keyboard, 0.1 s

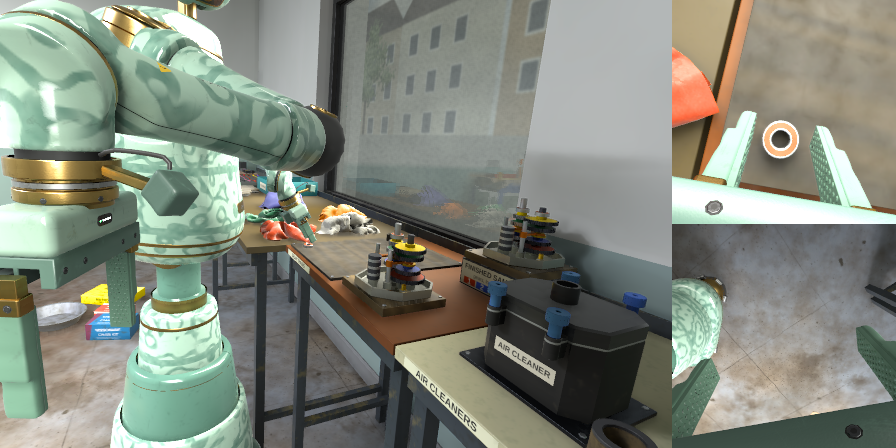R -193 172 270, 0 100 0, 4 0 -100, 110. L -69 302 1168, 45 87 21, 41 0 -91, 44. Base. Camera 338, 1 21 98, 100 -6 0

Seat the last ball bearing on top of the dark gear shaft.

L> a1 f3
